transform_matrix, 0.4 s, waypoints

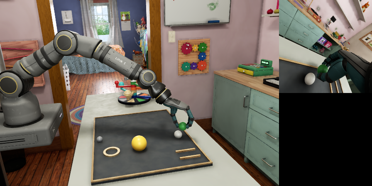R 670 -176 67, 12 -7 -99, 86 -50 14, 24, tips 13 20 104, 17 57 105, 4 57 105. Base. Camera 406 -877 421, 14 95 -29, 99 -16 -5
matrix: 0.503 0.856 0.122 0.670 0.864 -0.498 -0.074 -0.176 -0.002 0.142 -0.990 0.067; gripper: 0.024; thumb: 0.013 0.020 0.104; index: 0.017 0.057 0.105; middle: 0.004 0.057 0.105
base: 0.000 0.000 0.000

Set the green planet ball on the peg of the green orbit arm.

matrix: 0.475 0.872 0.119 0.642 0.880 -0.470 -0.069 -0.015 -0.004 0.137 -0.991 0.107; gripper: 0.010; thumb: 0.015 0.039 0.099; index: 0.017 0.044 0.101; middle: 0.004 0.049 0.103
